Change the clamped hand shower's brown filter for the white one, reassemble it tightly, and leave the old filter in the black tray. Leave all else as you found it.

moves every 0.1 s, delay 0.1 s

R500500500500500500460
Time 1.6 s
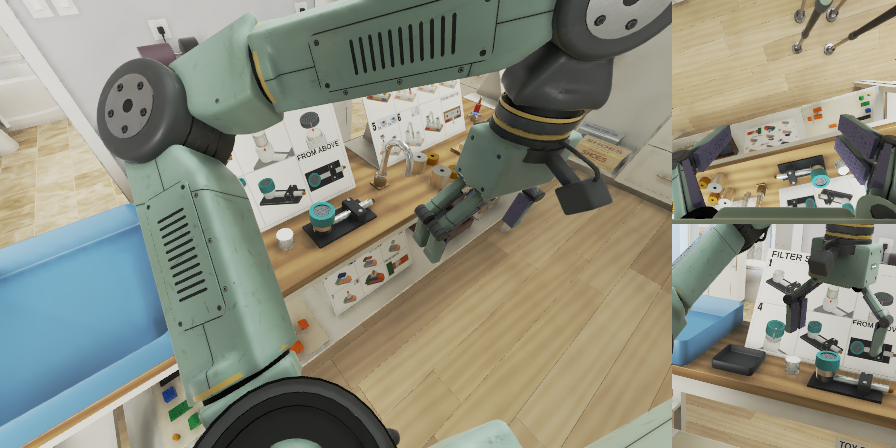C547 R542568310500600500406500466120e456535319

R492503508500503500460
R480508520500508500460
R470513530500512500464e474527500
R466515535500515500500e469520491
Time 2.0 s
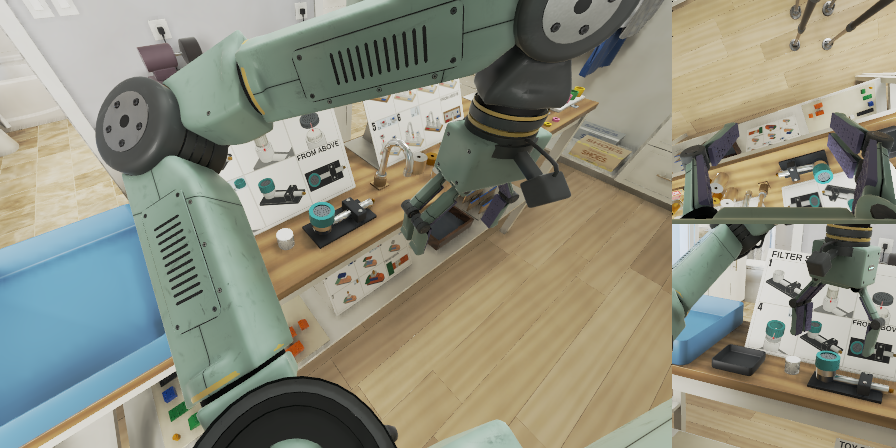C547 R537570316500600500404500473103e453539319

R464515537500516500500e466512483
R463515537500515500500e468507480
R463516537501515501500e472504479
R464515537501515501500e476501479
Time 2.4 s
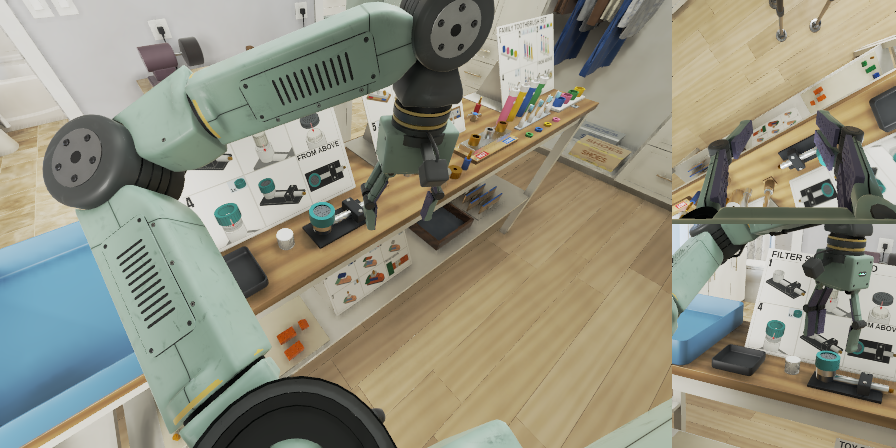C547 R521577331501600499400501495078e440546314

R464515537501516500500e479504482
R463515538501516500500e482503483
R464515537501515500500e486504487
R464514537501515501500e489510493
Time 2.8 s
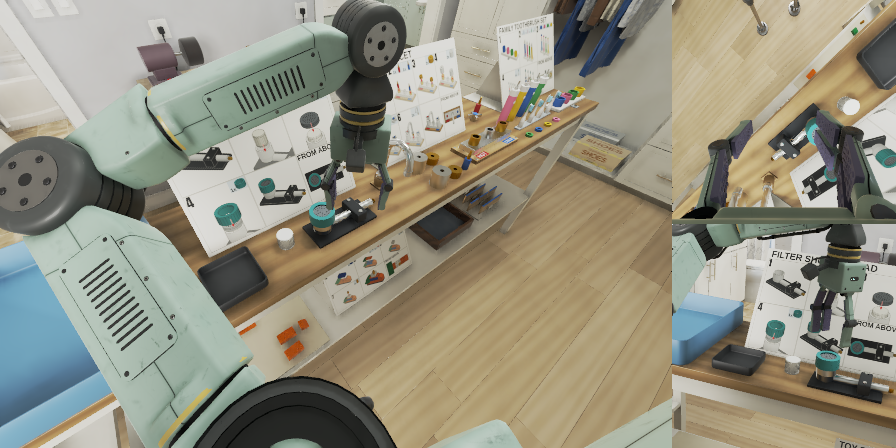C547 R506583346501600499402501518078e430548306

R467518534501515500500e491507493
R471523530500514500500e493505494
R478527522501512501500e494509497
R488530513501510501500
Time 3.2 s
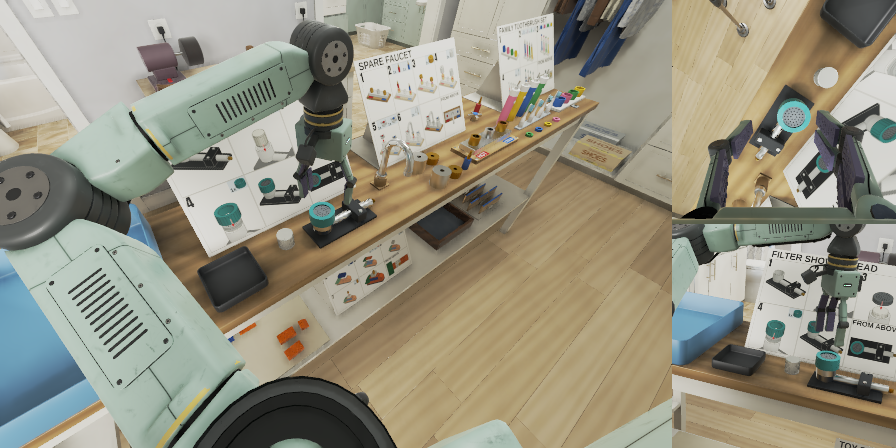C547 R493592360501600499408501538078e426551303

R496530506501508500500
R499528502501507500500
R500522500501505500500
R500517500500503500500
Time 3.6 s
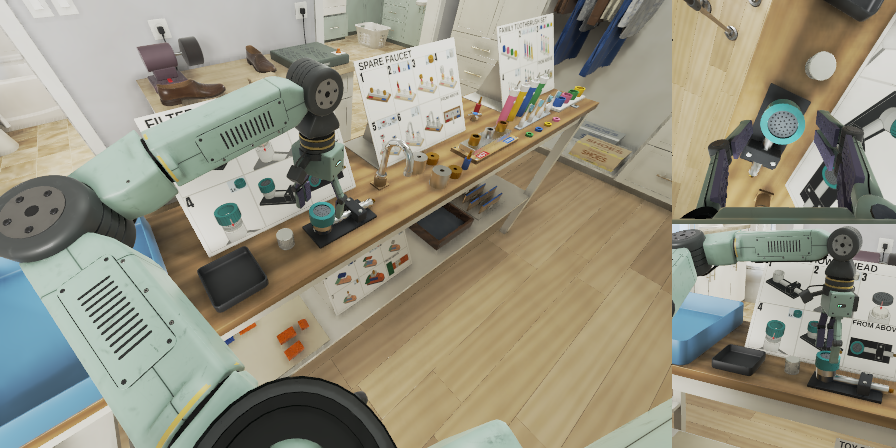C547 R490604362500600500413500549078e424558303

R500511500500502500500
R501507500
R500504500
R500501500
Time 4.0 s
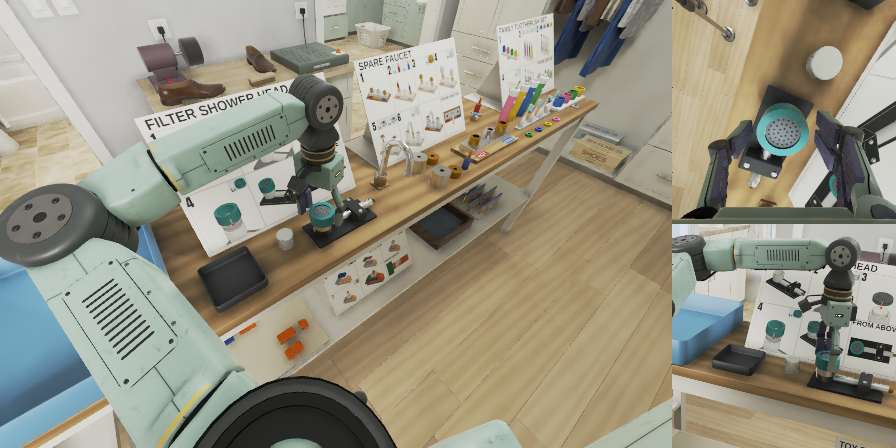C547 R491608362500600500414500551078e423561303

hold
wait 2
R500499500
R501497500
R501497500
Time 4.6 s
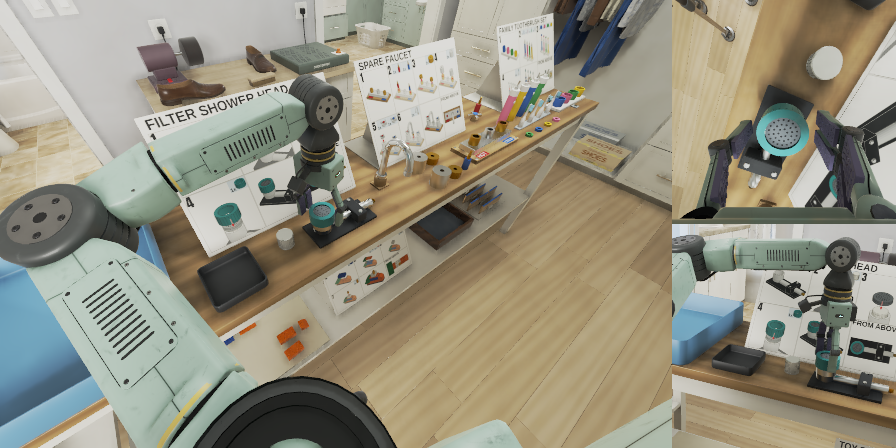C547 R491608362500600500414500551078e423561303

R500498500
R500499500
R500499500500500500468
hold
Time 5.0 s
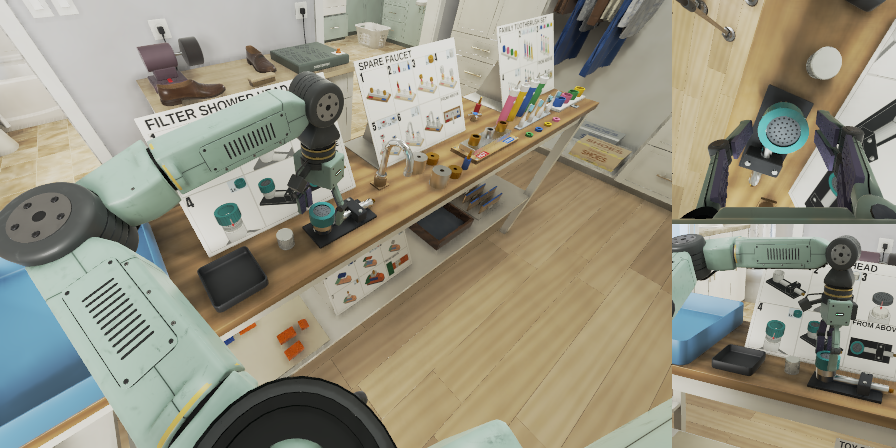C547 R491607362500600500414500551078e424560303

hold
hold
hold
hold
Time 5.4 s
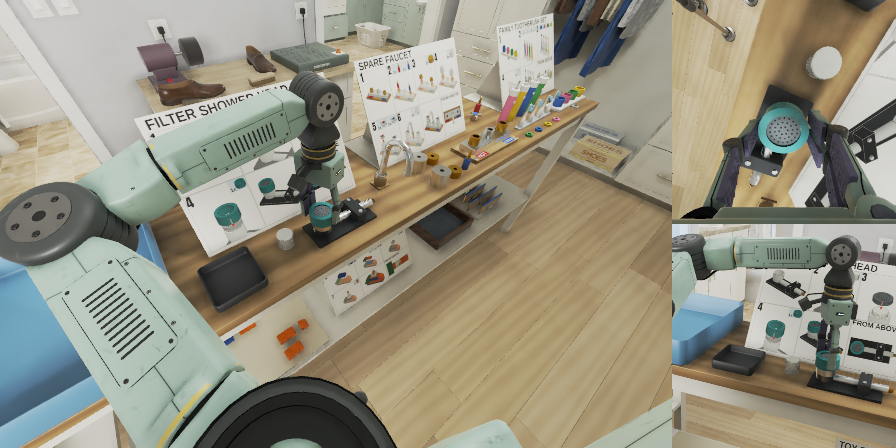C547 R491607362500600500414500551057e424560303

hold
hold
R499501500500496500500
R499501500500489500500
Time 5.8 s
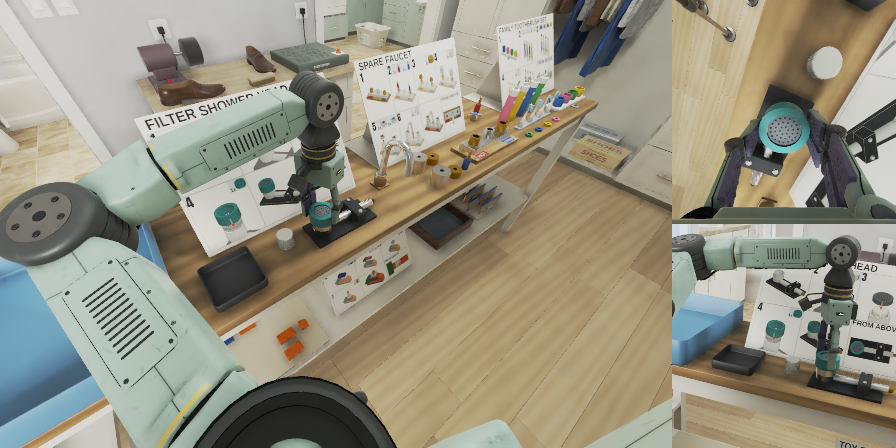C547 R491607362500600500414500551056e424560303

R499501500500478500500
R500501500500468500500
R500501500500459500500
R499501500500451500500
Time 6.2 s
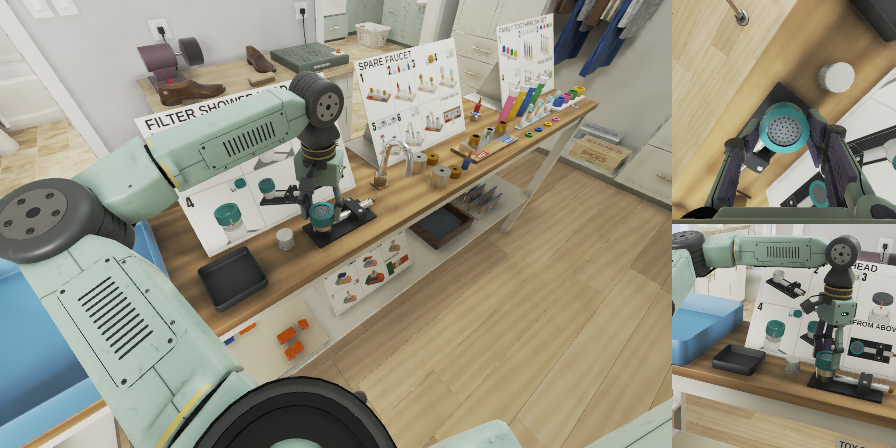C547 R491607362500600500402500518056e424559303

R499501500500447500500
R499501500500445500500
R500501500500444500500
R500501500499444500500
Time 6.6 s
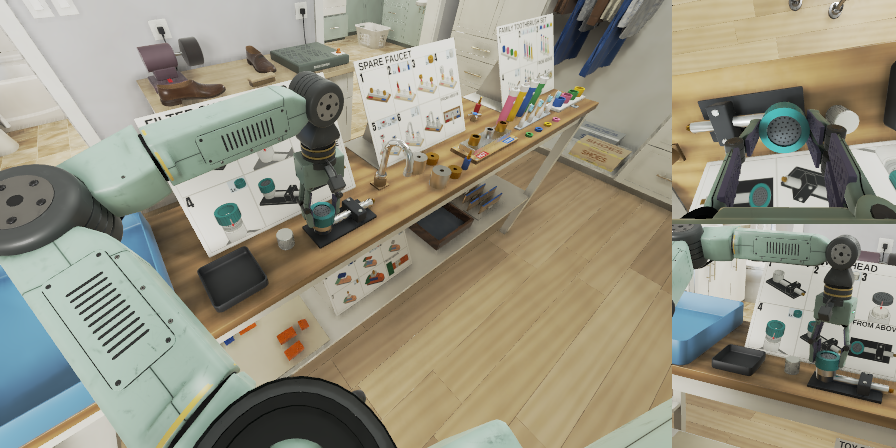C547 R491607362500600500417501445056e424553301

R500501500499445500500
R500501500500445500500e501496499
R500501500500445500500
R500501500499444500500e499505502
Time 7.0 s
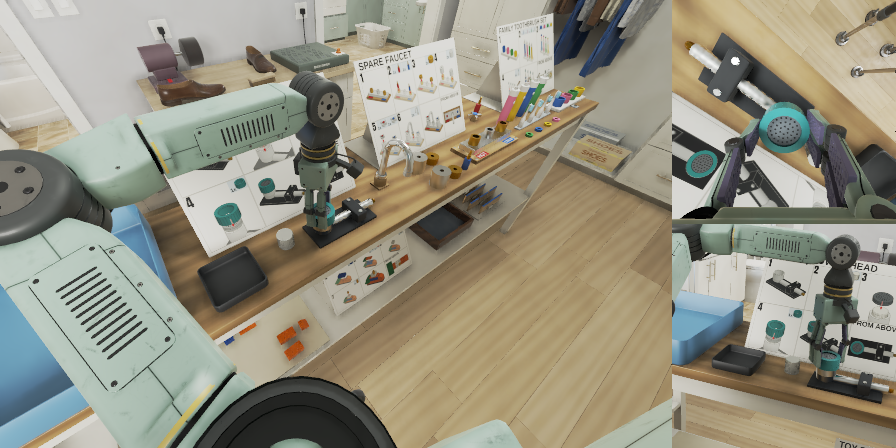C547 R491607362500600500483500401056e425548300

R500501500500445500500
R500501500500445500500e500502501
R500501500499446500500e500504502
R500501500500445500500
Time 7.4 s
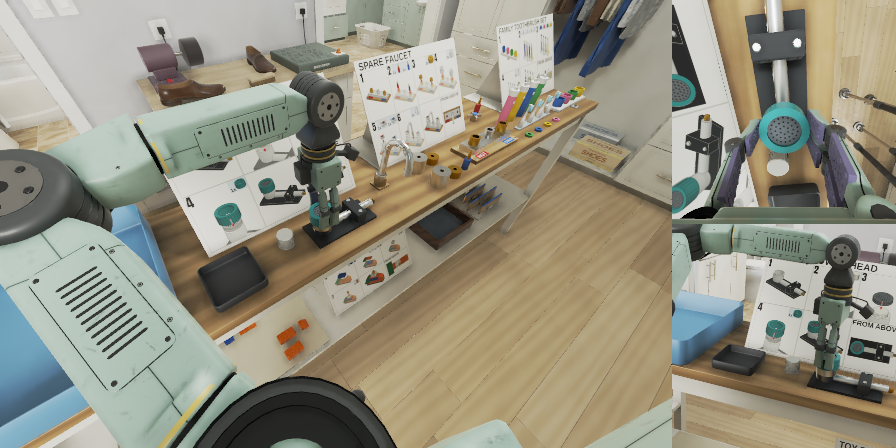C547 R491607362500600500558500419056e425548300

R500501500500444500500e500500500
R500501500500445500500e499503501
R500501500500445500500e499503501
R500501500500445500500e499504501
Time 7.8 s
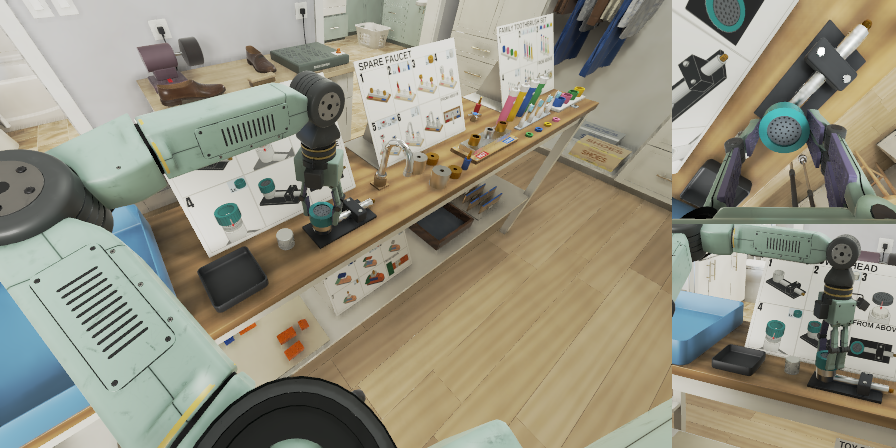C547 R491607362500600500599500486056e425548300

R500501501500444500500
R500501501500445500500e500501500
R500501501500445500500e499502500
R500501501500445500500e499502500
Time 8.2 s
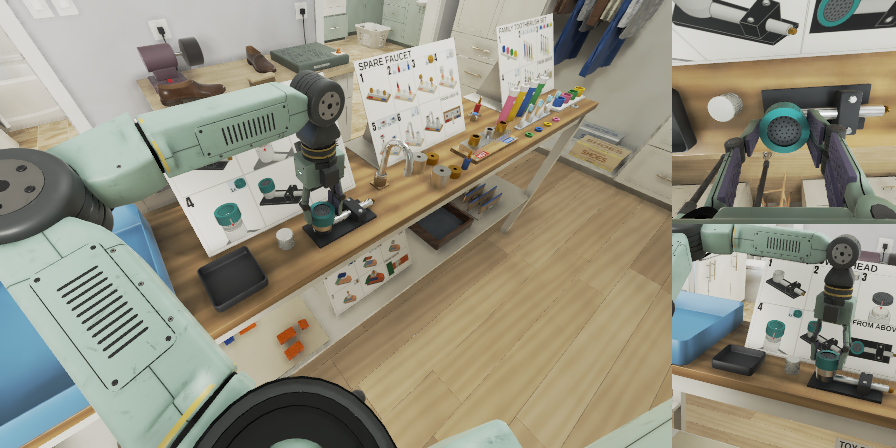C547 R491607362500600500578500562056e425548300

R500501501500445500500e499503501
R500501501500445500500
R500501501500446500500
R500501501500444500500e504484495
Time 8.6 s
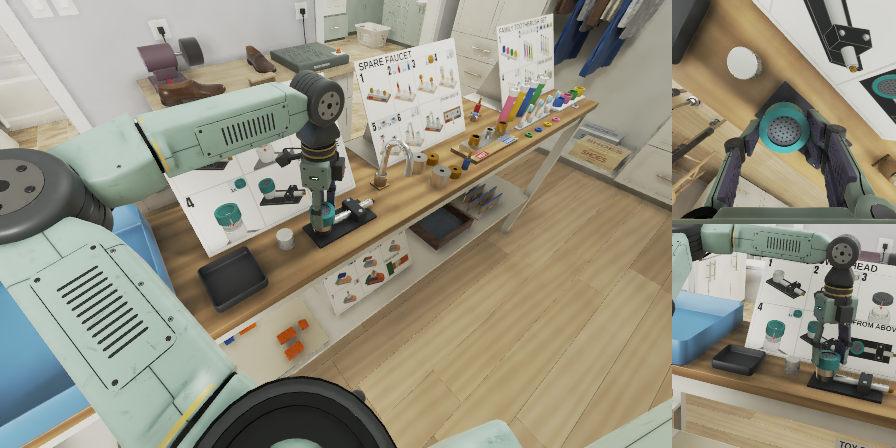C547 R491607362500600500510500599056e425548300

R499501500500457500500
R499501500500478500500
hold
hold
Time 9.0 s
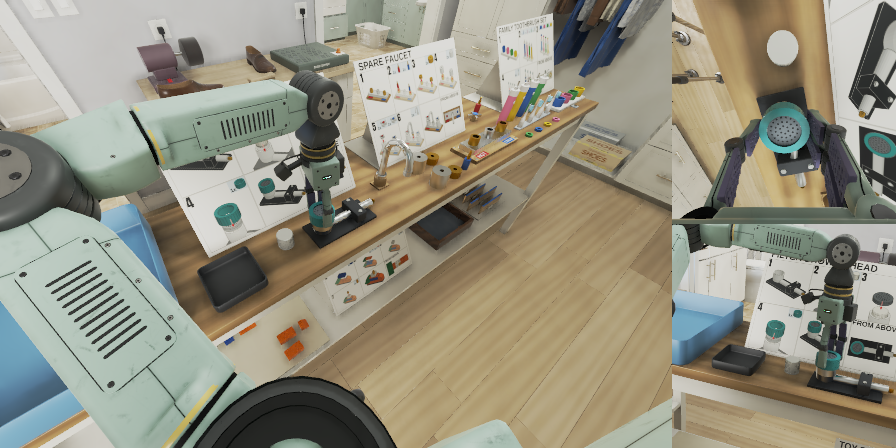C547 R491607362501600500461500592056e427542298

R500501500500501501511
R500501500500506501500
R500500501500525500500
R500500500500544500500
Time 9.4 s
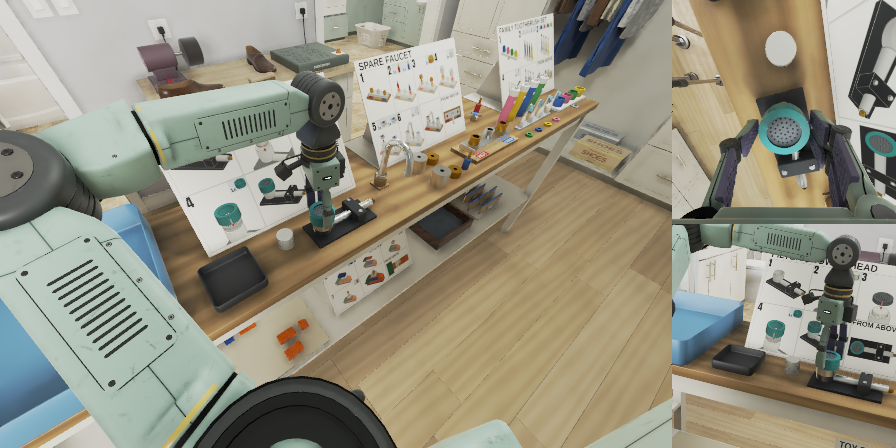C547 R491607362500600500468500595067e427542298

R500500500500554500500
R500500500500557500500e495521506
R500500500500556500500
R500501500500556500500
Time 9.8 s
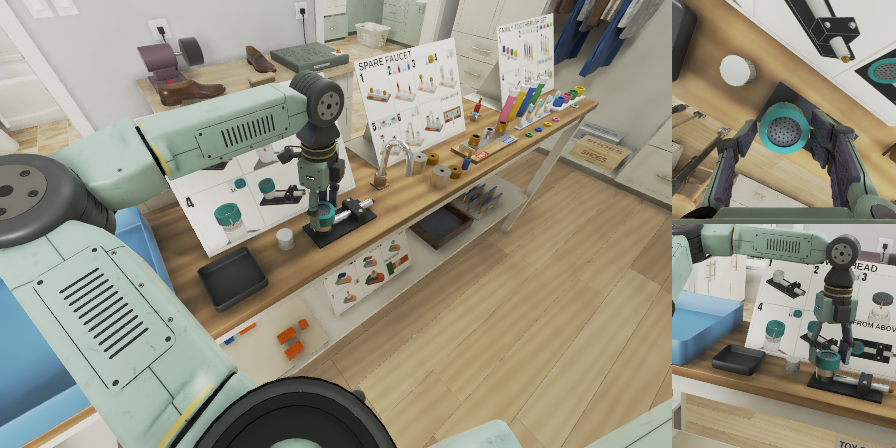C547 R491607362500600500543500590067e425549300

R500500500500556500500
R500500500500556500500
R500500500500556500500
R500501500500555500500
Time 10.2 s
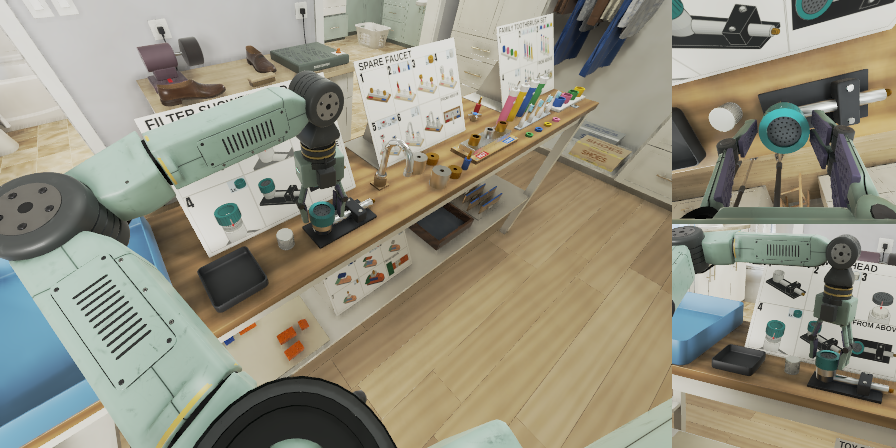C547 R491607362500600500595500530067e424556302

R500501500500556500500e499518505
R500500500500556500500e500506502
R500501500500557500500e500497499
R500500500500555500500
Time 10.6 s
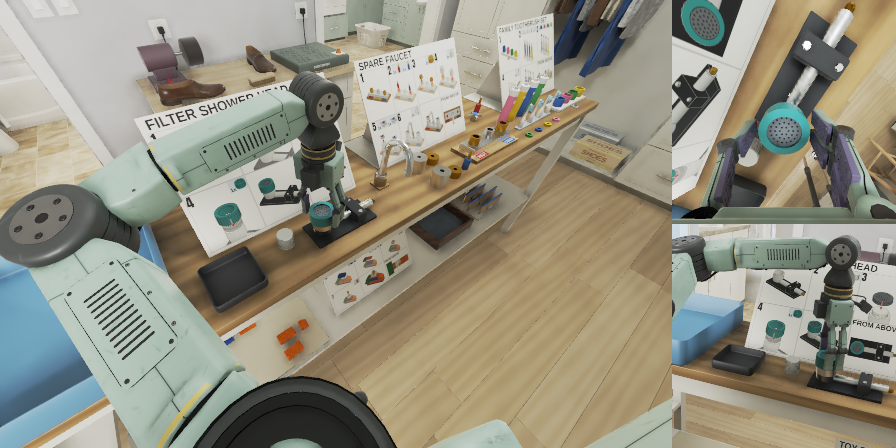C547 R491607362500600500587500450067e424561303

R500500500500555500500e500504501
R500501501500555500500e500494498
R500500500500555500500
R500500500500556500500
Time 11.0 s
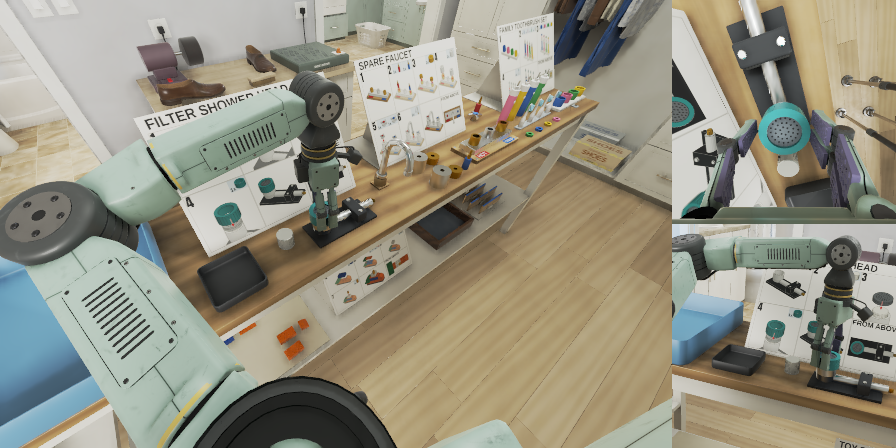C547 R491607362500600500524500403067e424560303

R500501500500557500500e499503500
R500501500500557500500e500496499
R500499500500556500500
R501500500500556500500e500504501
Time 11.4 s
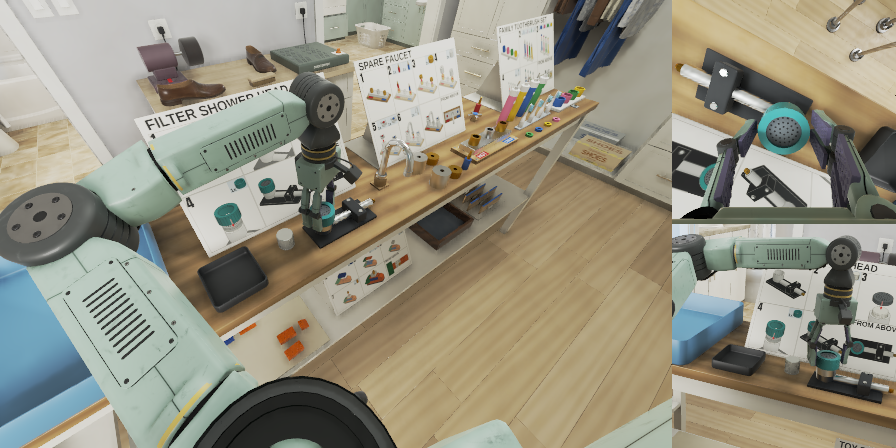C547 R491608362500600500444500417067e423561304

R500501500500555500500e500495498
R500500500500551500479
R500499500500535500500
R500501500500516500500
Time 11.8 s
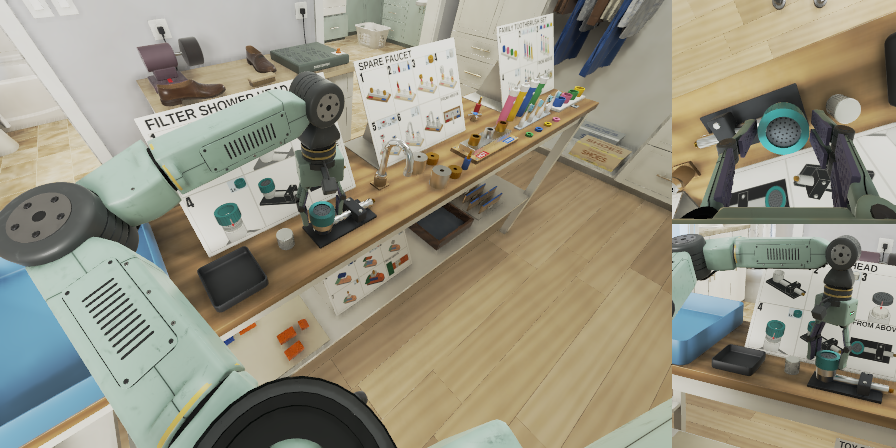C547 R491607362500600500402500479066e423560303

R500500500500502500500
R500500500500492500500
R500500500500474500500
R500500500500457500500
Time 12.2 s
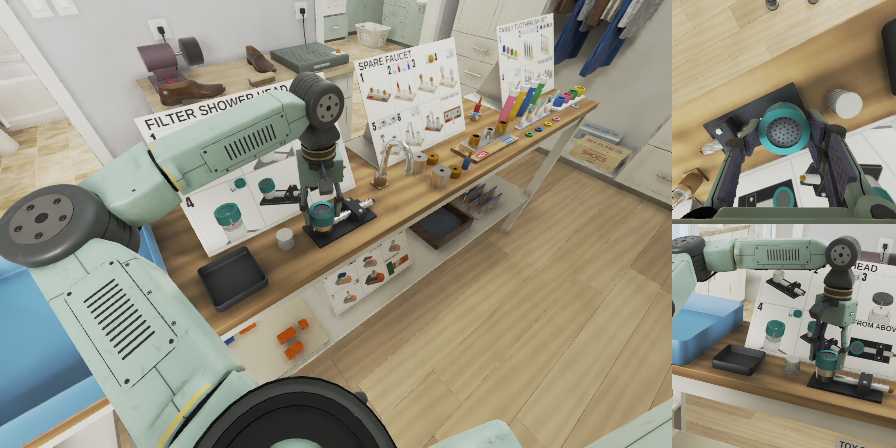C547 R491608362500600500403500477056e423561304

R500500500500449500500
R500500500500448500500
R500500500500447500500
R500500500500448500500
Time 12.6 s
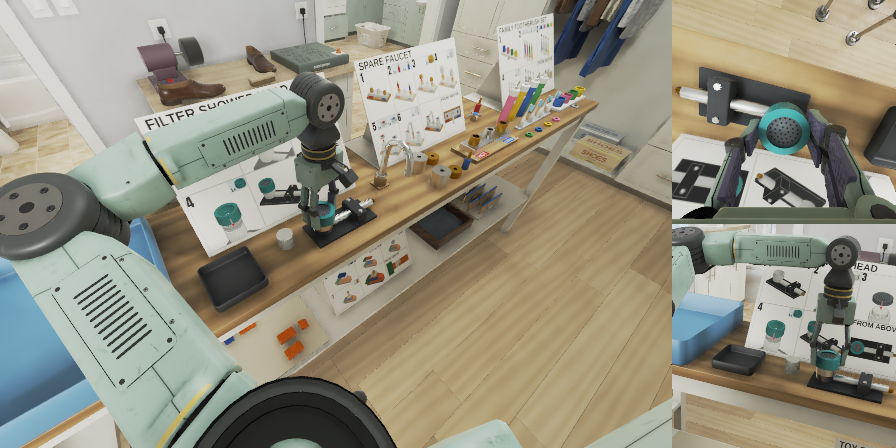C547 R491607362500600500444500417056e424556302

R500500500500448500500
R500500500500448500500
R500500500500448500500
R500500500500447500500e501494498
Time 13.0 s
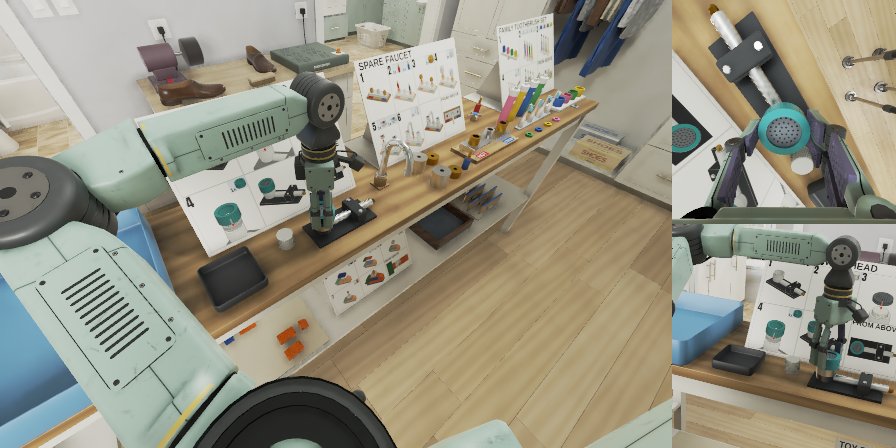C547 R491607362500600500516500401056e425550301

R500500500500447500500e500498499
R500500500500448500500e501496499
R500500500500448500500e499502500
R500500501500447500500
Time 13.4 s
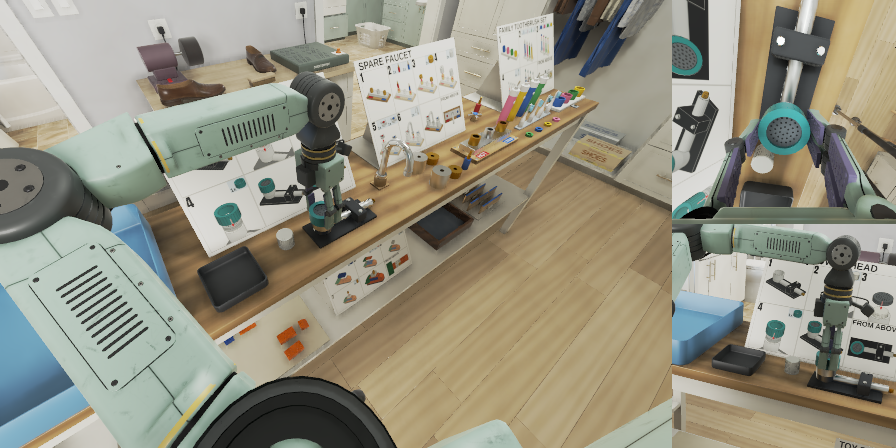C547 R491607362500600500581500441056e425547300

R500500501500448500500e500501501
R500500501500448500500e499503501
R500500501500448500500
R500500501500447500500e499502500
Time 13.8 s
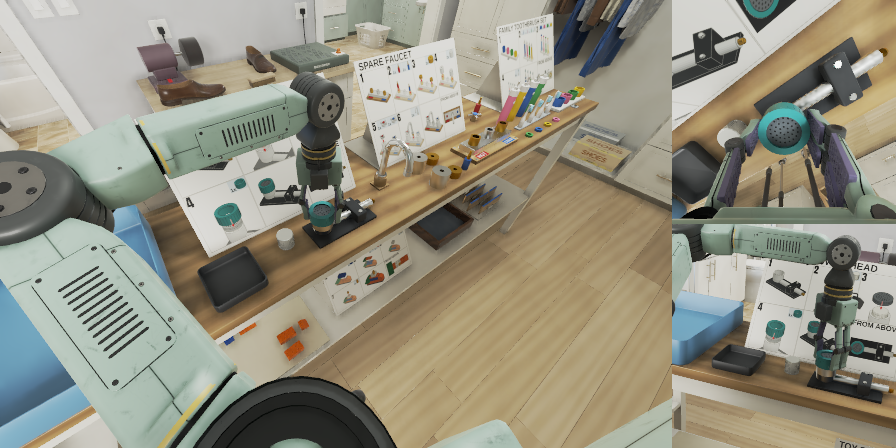C547 R491607362500600500599500513056e425548300

R500499501500447500500e499503500
R500499501500448500500e499504501
R500499501500448500500e499502500
R500498501500448500500
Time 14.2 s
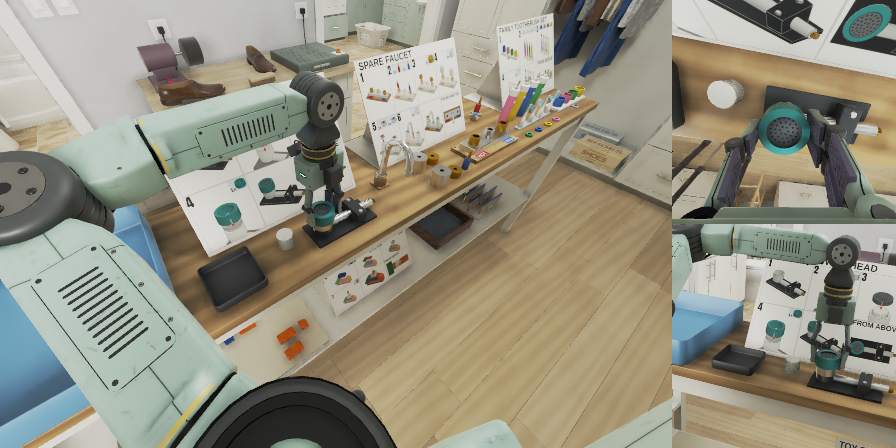C547 R491607362500600500562500578056e425549300

R499498501500448501500e500500500
R499498500500446501500e500500500
R499498500500447500500
R499497500500451500500
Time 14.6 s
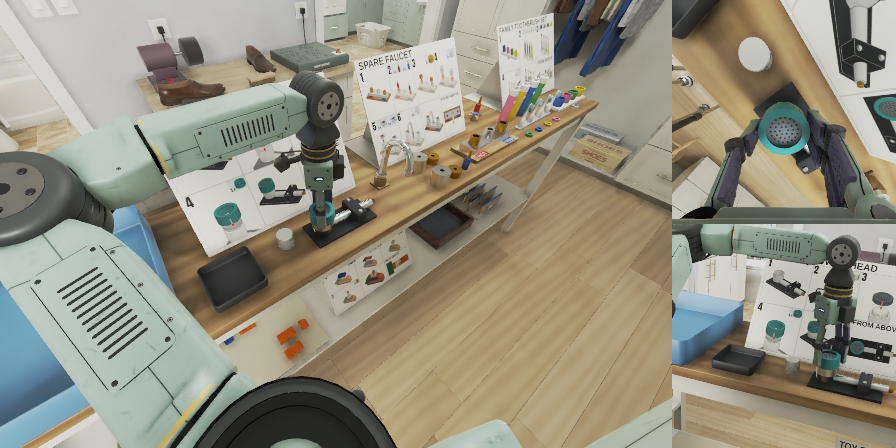C547 R491607362501600500490500599056e425549300

R499497500500470501500e503491498
R499497500500488501500
hold
hold
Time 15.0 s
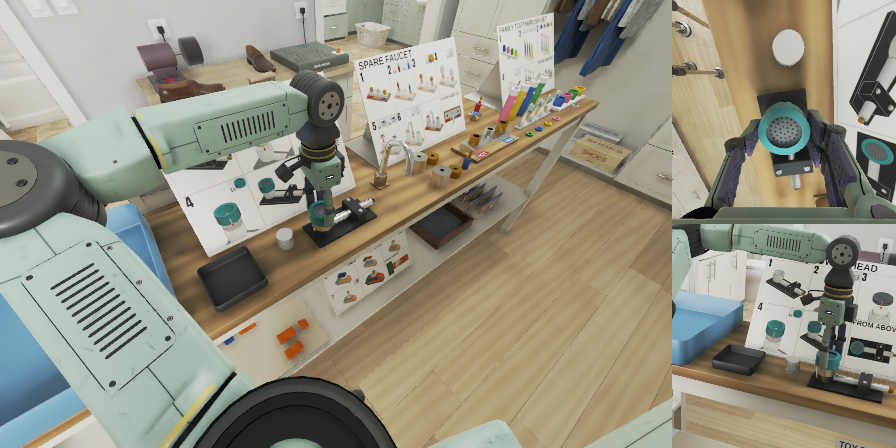C547 R491607362500600500454500589056e426545299

R500500500500500500500
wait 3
R499499500500501500511
R499498500500506500500
R499498500500523500500
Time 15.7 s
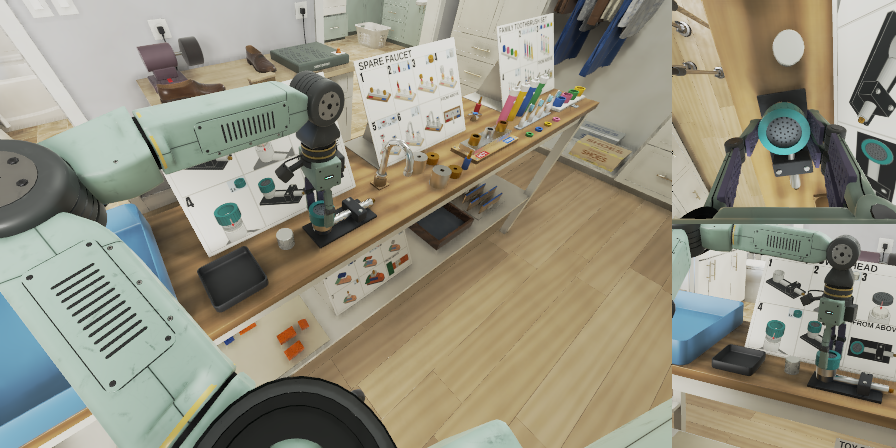C547 R491607362500600500456500590058e426545299

R500499500500541500500
R500500500500551500500
R501501500500554500500
R500500500500552500500e498518506
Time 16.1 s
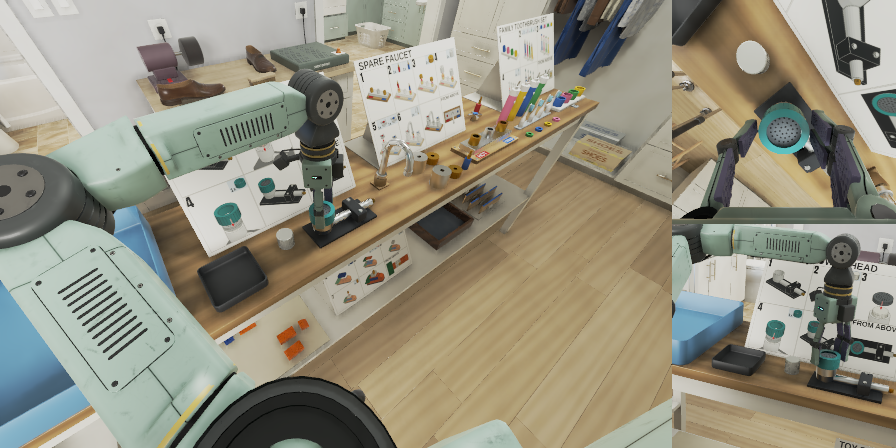C547 R491606362500600500513500599067e425549300

R500500500500553500500
R500501500500552500500
R500500500500553500500
R500500500500552501500
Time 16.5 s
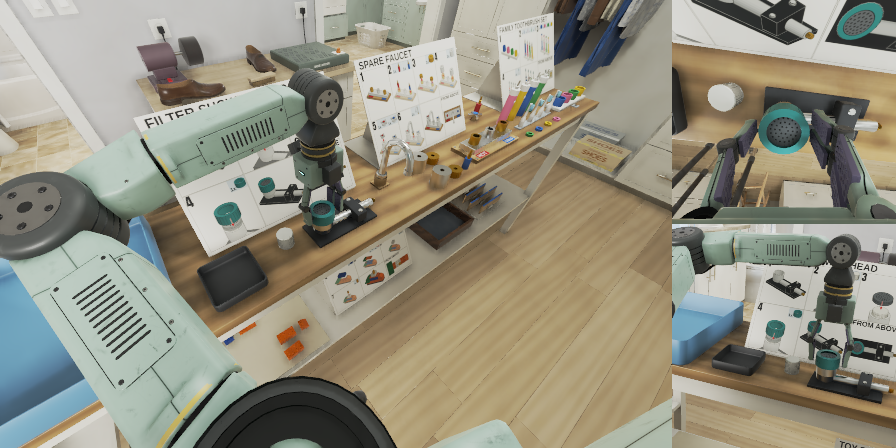C547 R491606362501600500579500562067e424556302

R500500500501553500500
R500501500500552500500e499505501
R500501500500552500500e499499499
R501500500500552500500
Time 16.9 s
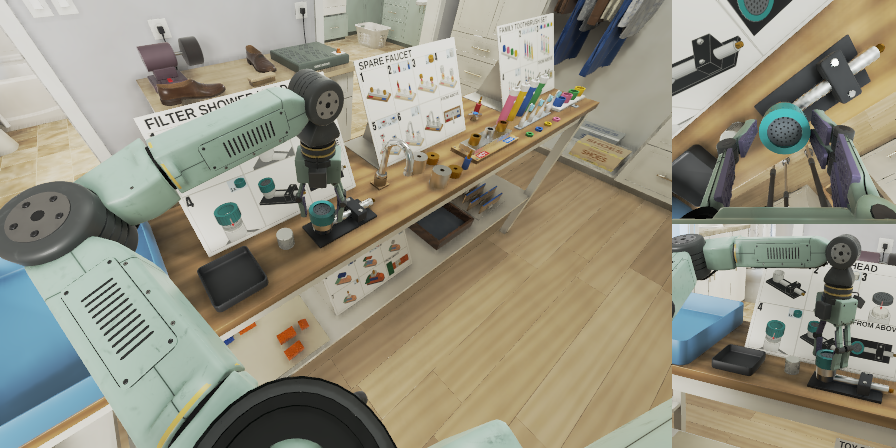C547 R491607362500600500599500490067e424560303

R500500500500553500500
R500500500500552500500e500497499
R500500500500552500500e500493498
R500500500500553500500
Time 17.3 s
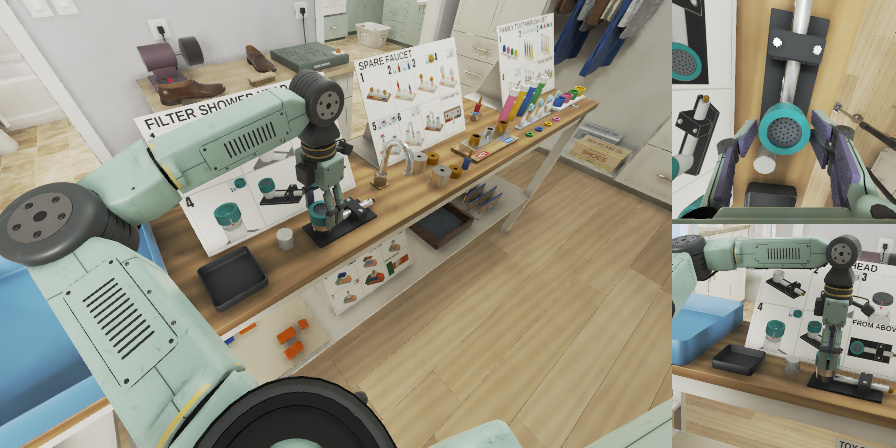C547 R491607362500600500564500423067e424560303

R500501500500553500500e499507501
R500501500500553500500e500498499
R500499500500552500500
R500499500500552500500
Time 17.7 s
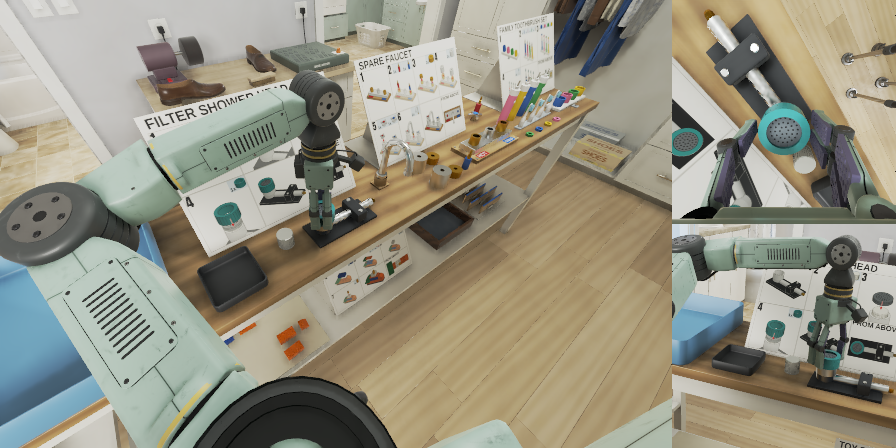C547 R491607362500600500493500400067e424560303

R500501500500553500500e500500500
R500501500500553500500e500491497
R500500500500553500500
R500500500500553500500
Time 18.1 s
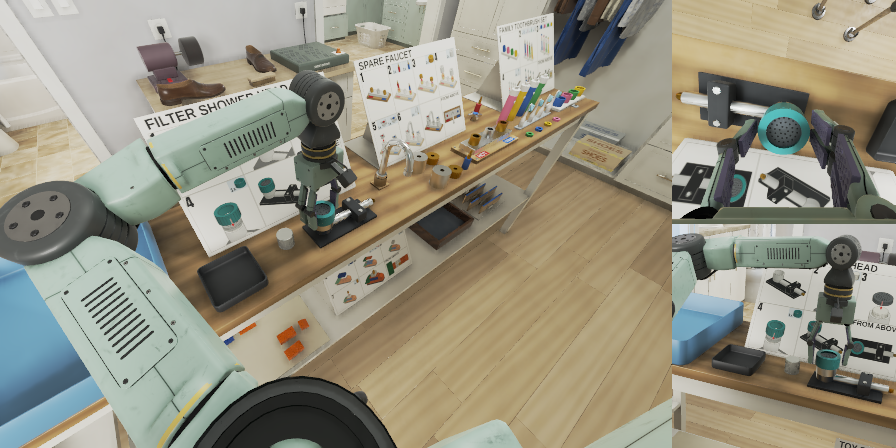C547 R491607362500600500425500434067e424560303

R500501500500549500479e500497499
R500500500500534500500
R500499500500514500500e500493498
R500500500500501500500
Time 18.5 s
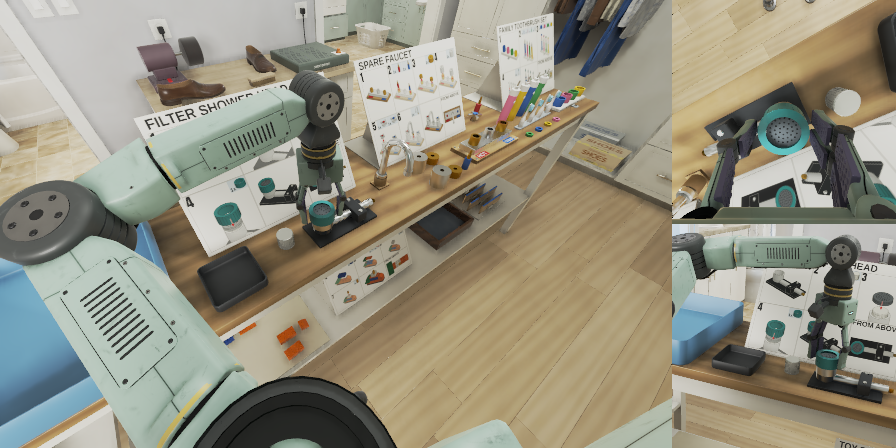C547 R491607362500600500401500486067e423560303

R500500500500493500500
R500500500500475500500
R500500500500458500500
R500500500500449500500
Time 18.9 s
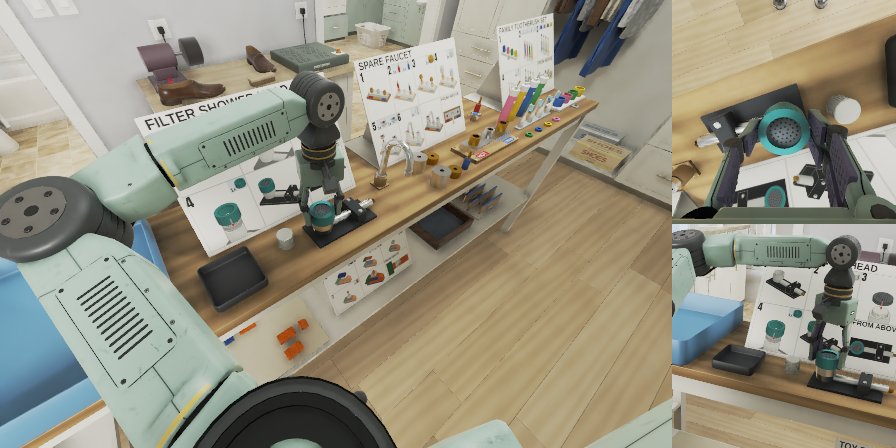C547 R491607362500600500407500463057e424558303

R499500500500447500500
R499500500500448500500
R500500500500447500500
R500500500500448500500
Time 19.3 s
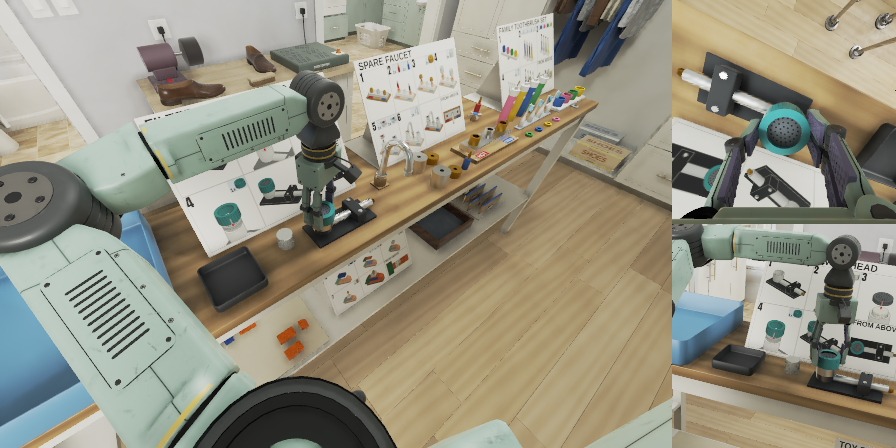C547 R491607362500600500459500409056e424552301

R500500500500448500500e501493497
R500500500500448500500e500499499
R500500500500447500500
R500500500500447500500e499502500
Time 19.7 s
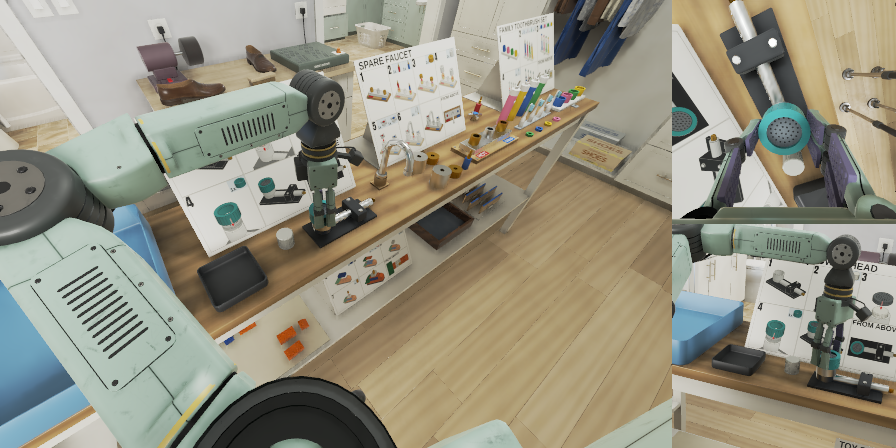C547 R491607362500600500533500406056e425548300

R500500500500447500500e499503501
R500500500500448500500e500498499
R500500500500447500500e499501500
R500500500500448500500
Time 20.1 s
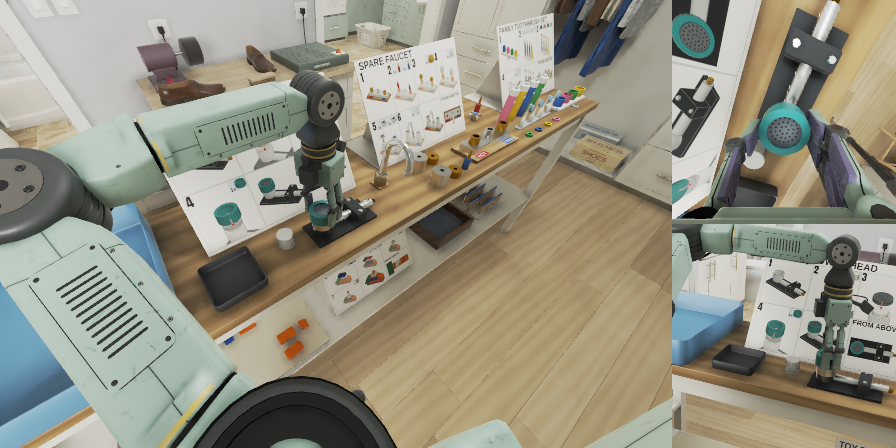C547 R491607362500600500590500456056e425548300

R500500500500448500500e500501500
R500500500500448500500e499504501
R500500500500448500500
R500499500500448500500e500500500
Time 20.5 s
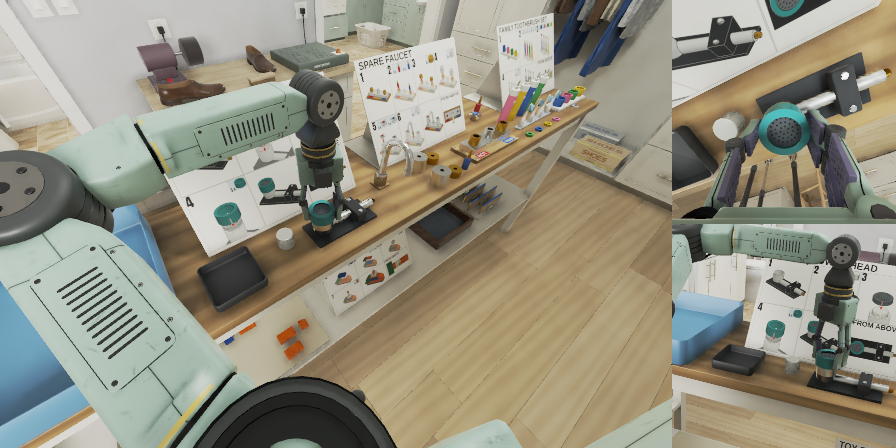C547 R491607362500600500595500530056e425548300

R500499500500448500500e500501500
R500499501500448500500e499504501
R500498501500447500500e500503502
R500498501500447500500
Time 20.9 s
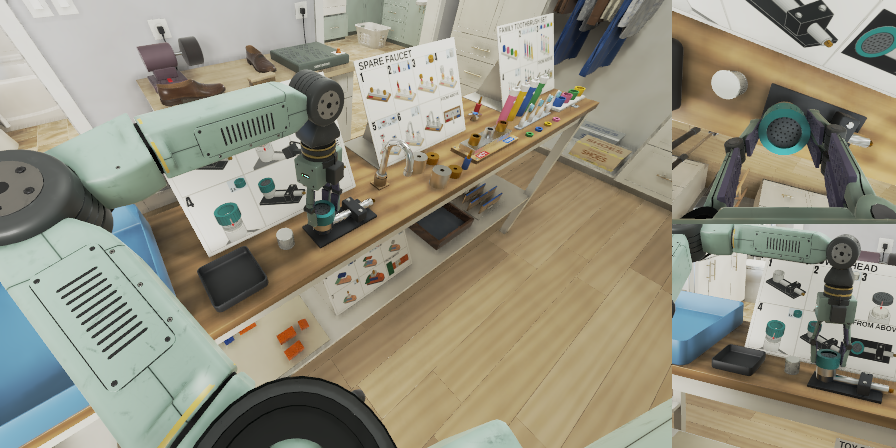C547 R491607362500600500549500587056e425548300

R500498501500447500500
R500498501500447500500
R500497501500451500500e505484496
R499497500500468500500
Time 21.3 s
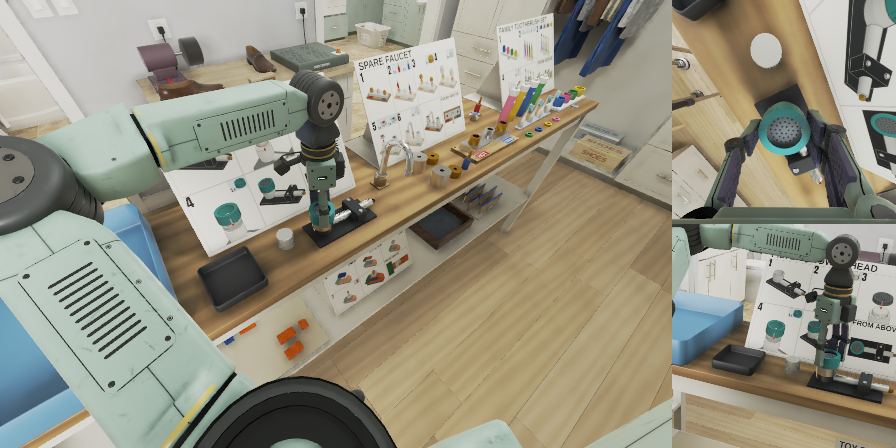C547 R491607362500600500474500597056e426544299

hold
hold
hold
R500500500500500500500
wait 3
